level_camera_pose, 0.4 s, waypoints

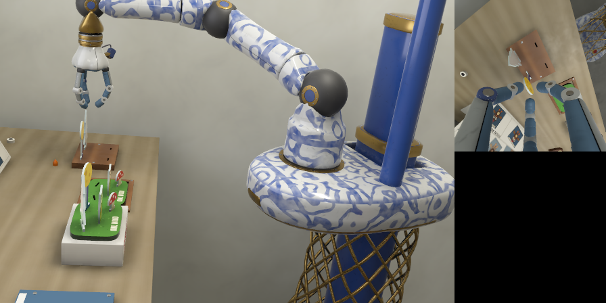R -313 454 1420, 1 100 0, 59 -1 -81, 26, tips 0 -21 146, 18 11 147, -18 10 146. Camera 622, 4 36 93, 99 -11 0
R422613605501600500559499419026t500500500i500500500m500500500

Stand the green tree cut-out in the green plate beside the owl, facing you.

R416616618500600501558501418027i501501500m500499500
